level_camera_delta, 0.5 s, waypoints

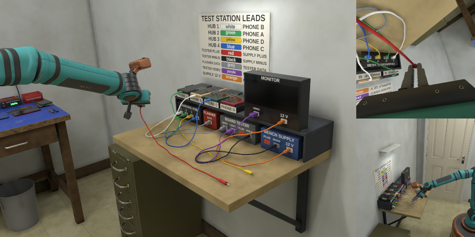R -185 396 1361, 8 55 83, -99 -1 10, 10. Camera 535, -2 33 94, 100 7 0

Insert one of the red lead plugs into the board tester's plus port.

R631467409499557500490
